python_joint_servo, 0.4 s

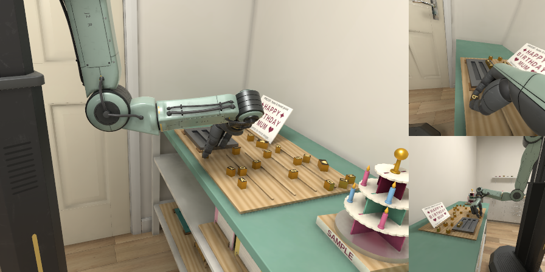R joints 38 0 98 45 -104 -57, 421 -67 36, -21 35 -91, 80 59 4, 4, tips 19 39 149, 21 71 151, 8 52 90, -13 49 79. Torso joints 716. Base. Camera -246 -674 452, 68 63 -38, 70 -71 6
arm.servo_j([0.658, 0.004, 1.706, 0.794, -1.810, -1.000])
arm.gripper.move(0.004)
arm.move_thumb(0.019, 0.039, 0.149)
arm.move_index(0.021, 0.071, 0.151)
arm.move_middle(0.008, 0.052, 0.090)
arm.move_ring(-0.013, 0.049, 0.079)
torso.move(0.716)
base.move(0.000, 0.000, 0.000)

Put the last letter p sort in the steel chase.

arm.servo_j([0.655, -0.005, 1.766, 0.794, -1.825, -0.944])
arm.gripper.move(0.000)
arm.move_thumb(0.020, 0.051, 0.146)
arm.move_index(0.023, 0.060, 0.147)
arm.move_middle(0.008, 0.052, 0.083)
arm.move_ring(-0.013, 0.049, 0.075)
